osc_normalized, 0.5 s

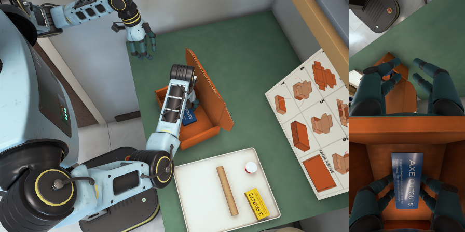R 445 32 20, 0 0 -100, 100 1 0, 49, tips 19 -32 130, 19 33 131, -19 33 131, -19 -32 131. L 394 232 156, 14 -24 -96, 65 76 -9, 24, tips 19 20 131, 19 -20 131, -19 -20 131, -19 20 131. Base. Camera 266 -381 901, 14 41 -90, 91 -40 -4

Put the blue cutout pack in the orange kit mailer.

[0.000, 0.000, 0.000, 0.000, 0.000, 0.000, -0.24, 0.000, -0.147, 0.016, 0.000, 0.191, 0.030, 0.000, 0.190, 0.030, 0.000, -0.186, 0.030, 0.000, 0.000, 0.000, 0.000, 0.000, 0.000, 0.56, 0.000, 0.000, 0.000, 0.000, 0.000, 0.000, 0.000, 0.000, 0.000, 0.000, 0.000, 0.000, 0.000, 0.000, 0.000]
